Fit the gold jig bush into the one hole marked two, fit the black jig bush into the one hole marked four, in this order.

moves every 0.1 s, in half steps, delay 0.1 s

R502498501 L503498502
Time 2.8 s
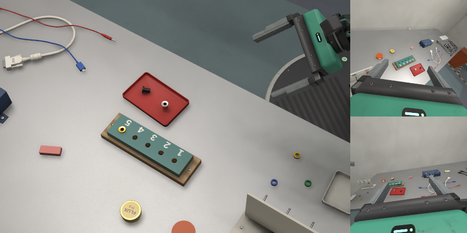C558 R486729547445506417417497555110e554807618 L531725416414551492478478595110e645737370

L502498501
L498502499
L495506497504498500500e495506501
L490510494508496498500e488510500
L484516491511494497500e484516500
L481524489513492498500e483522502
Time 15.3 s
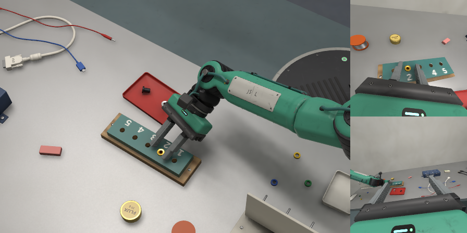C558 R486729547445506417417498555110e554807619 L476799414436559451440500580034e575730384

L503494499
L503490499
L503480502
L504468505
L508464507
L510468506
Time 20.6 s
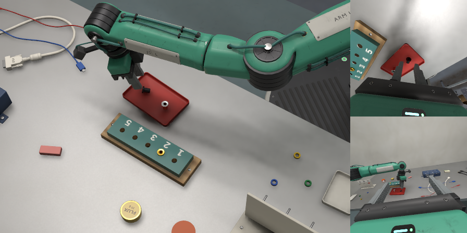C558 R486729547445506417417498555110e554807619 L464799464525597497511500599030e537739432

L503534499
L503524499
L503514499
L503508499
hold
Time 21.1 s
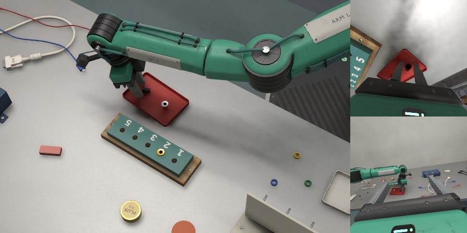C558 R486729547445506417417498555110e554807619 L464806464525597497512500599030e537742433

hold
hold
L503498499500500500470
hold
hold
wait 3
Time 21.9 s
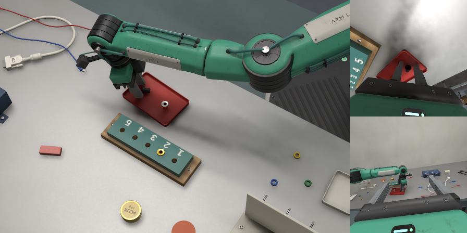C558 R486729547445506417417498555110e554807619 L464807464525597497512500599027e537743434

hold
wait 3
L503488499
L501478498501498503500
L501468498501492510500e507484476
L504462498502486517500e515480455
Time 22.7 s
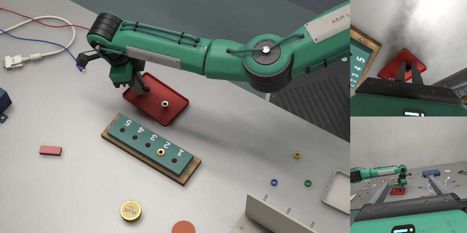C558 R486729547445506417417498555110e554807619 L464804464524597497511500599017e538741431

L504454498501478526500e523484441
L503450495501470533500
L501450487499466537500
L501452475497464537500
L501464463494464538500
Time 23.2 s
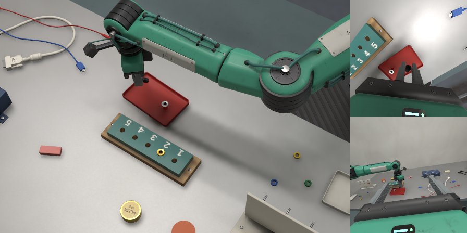C558 R486729547445506417417498555110e554807619 L464793462496600499487501599017e547737413

L499476451491464539500
L499486446488464537500
L499488446486464536500
L498488448483464537500
L499486446480464535500
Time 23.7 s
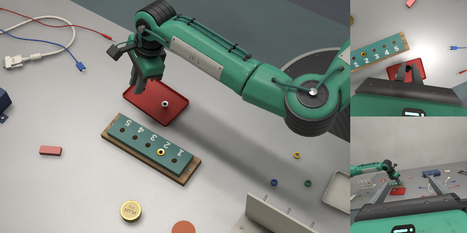C558 R486729547445506417417498555110e554807619 L463787449465592482455500589017e556737401

L499488446476464533500
L498488448475464532500
L501488447473462531500
L501486447471462530500
L500488449469464526500
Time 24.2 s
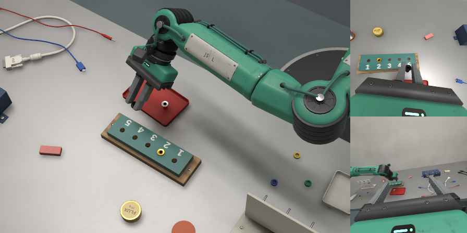C558 R486729547445506417417498555110e554807619 L462784434452572450428500569017e557738400

L500492452468466523500
L501504463470468520500
L502518476475472515500
L502528489482482511500
L502528497490490506500
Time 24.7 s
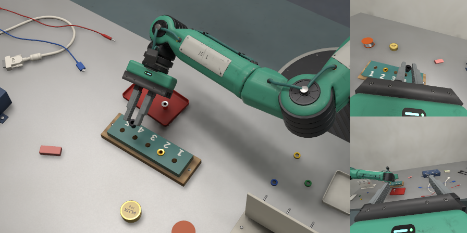C558 R486729547445506417417498555110e554807619 L462785425459548423412500548017e553741406

L503520499
L502510501
hold
R503498499
hold
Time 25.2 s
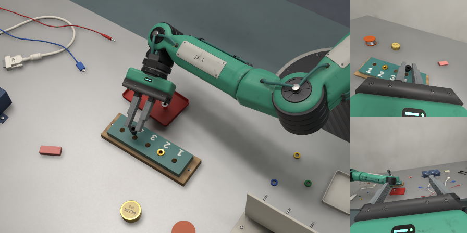C558 R486729547445506417417498555110e554807619 L462790424461544419410500544017e551744409

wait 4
L503500499
L502504501
L502506501e494498506
L502508501
L502506501
L502506501
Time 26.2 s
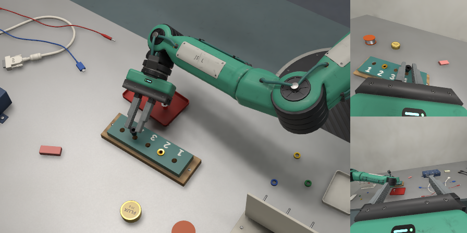C558 R486729547445506417417498555110e554807619 L462792425461544419410500544017e551744409

L502506501
L502508501
L503508499
L503508499
L503506499
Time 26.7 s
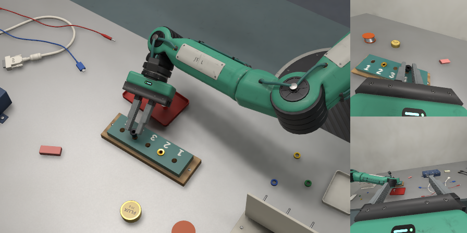C558 R486729547445506417417498555110e554807619 L462794425461544419410500544017e551745410

L502504501
L502502501
L503502499
L501502498
L501502498
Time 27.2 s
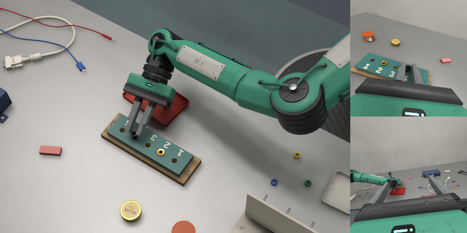C558 R486729547445506417417498555110e554807619 L462796425461544419410500544017e551746410

L503502499
L503506499
L503506499
L503506499
L503506499
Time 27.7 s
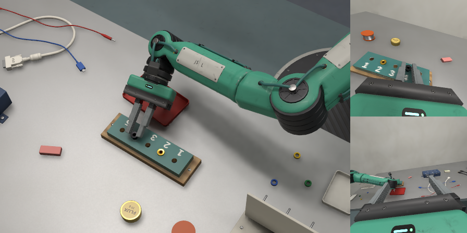C558 R486729547445506417417498555110e554807619 L462797425461544419410500544017e551747410

L503508499
L503506499
L503504499
hold
hold
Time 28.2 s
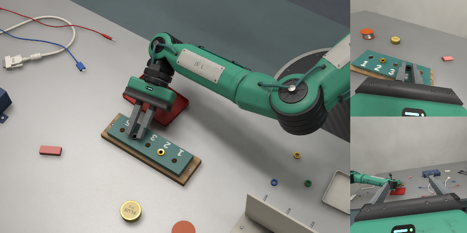C558 R486729547445506417417498555110e554807619 L462799425461544419410500544017e551748411

L501500498500500500517
hold
L503498499
hold
hold
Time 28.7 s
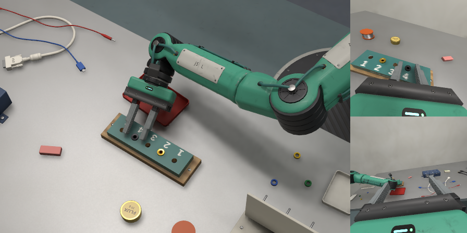C558 R486729547445506417417498555110e554807619 L462799425461544419410500544034e551748411

L503492499
L503482499
L502468501
L505458507
L511448520
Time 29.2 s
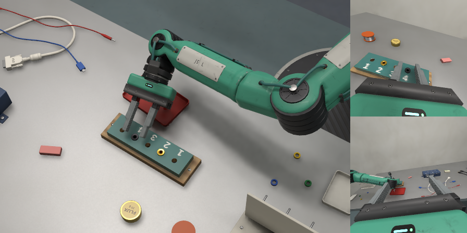C558 R486729547445506417417498555110e554807618 L462795425461544419410500544034e551746410

L519442532
L520446537
L520454537
L517464531
L513472521
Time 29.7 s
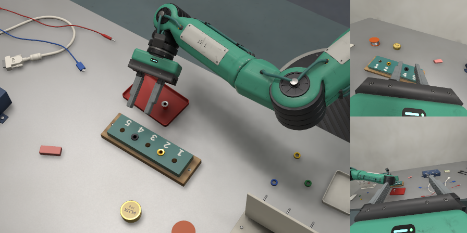C558 R486729547445506417417498555110e554807619 L466782433461544419410500544034e550741410

L506484513
L504492505
hold
L503498499
hold
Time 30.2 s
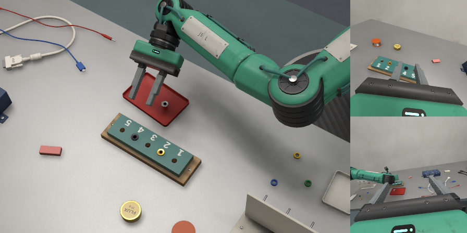C558 R486729547445506417417498555110e554807619 L467779436461544419410500544034e549740411

hold
hold
hold
hold
hold
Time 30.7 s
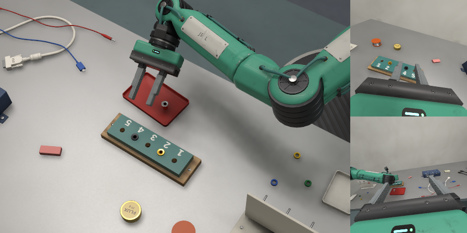C558 R486729547445506417417498555110e554807619 L467779436461544419410500544034e549740411

hold
hold
hold
hold
hold
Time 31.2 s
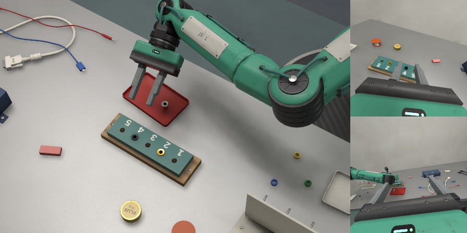C558 R486729547445506417417498555110e554807619 L467779436461544419410500544034e549740411

done
